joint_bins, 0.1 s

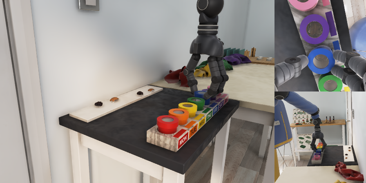R joints 117 22 -119 123 -62 12 4, 607 -36 73, -1 0 -100, -100 -5 1, 43, tips 0 -34 176, 15 32 178, -15 32 178. Torso joints 569. Camera 122 525 274, 81 -51 -28, -53 -85 1

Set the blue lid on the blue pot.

128 128 128 128 128 128 128 48 128 128 128 128 128 128 128 128 128 128
